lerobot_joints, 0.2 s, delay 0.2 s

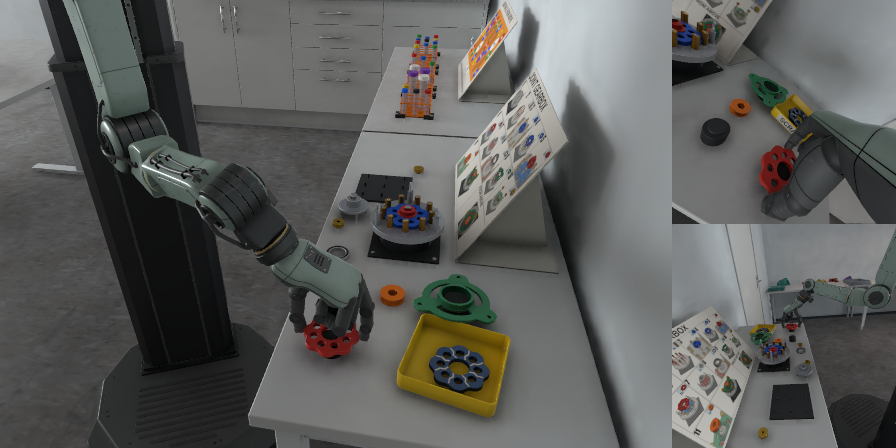R joints -26 5 97 23 -72 -40, 487 297 43, 0 0 -100, 43 90 0, 54, tips 19 7 149, 19 106 150, 8 53 77, -14 51 69. Torso joints 730. Base. Camera 1046 167 603, -81 20 -54, 25 97 -2
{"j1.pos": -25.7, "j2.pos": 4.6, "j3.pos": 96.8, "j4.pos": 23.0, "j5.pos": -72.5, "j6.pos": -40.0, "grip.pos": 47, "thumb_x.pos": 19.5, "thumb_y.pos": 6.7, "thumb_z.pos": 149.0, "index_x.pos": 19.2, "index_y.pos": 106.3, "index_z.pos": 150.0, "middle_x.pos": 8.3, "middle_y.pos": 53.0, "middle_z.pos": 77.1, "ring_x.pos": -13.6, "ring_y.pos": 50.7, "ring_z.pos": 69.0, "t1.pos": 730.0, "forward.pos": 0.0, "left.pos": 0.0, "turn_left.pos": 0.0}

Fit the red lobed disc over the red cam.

{"j1.pos": -30.3, "j2.pos": 3.7, "j3.pos": 104.3, "j4.pos": 20.1, "j5.pos": -77.0, "j6.pos": -33.2, "grip.pos": 34, "thumb_x.pos": 19.6, "thumb_y.pos": 17.6, "thumb_z.pos": 148.9, "index_x.pos": 19.7, "index_y.pos": 95.7, "index_z.pos": 150.2, "middle_x.pos": 8.3, "middle_y.pos": 53.4, "middle_z.pos": 76.6, "ring_x.pos": -13.6, "ring_y.pos": 51.0, "ring_z.pos": 68.2, "t1.pos": 730.0, "forward.pos": -0.1, "left.pos": 0.0, "turn_left.pos": 0.0}
